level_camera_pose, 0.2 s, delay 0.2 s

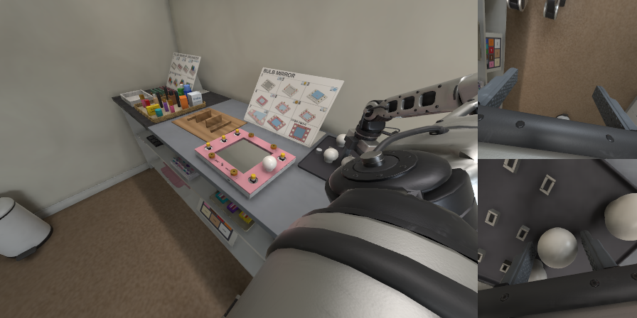R 419 398 456, 1 100 0, 1 0 -100, 66. L -320 36 -61, 0 100 0, -68 0 -74, 110. Base. Head -48 39. Camera 431, 0 63 77, 100 0 0
R605600364501600500501500400066 L420509235500600500432500426110 B500500500 E500500

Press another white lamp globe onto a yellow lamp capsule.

R605600364500600500501500400026
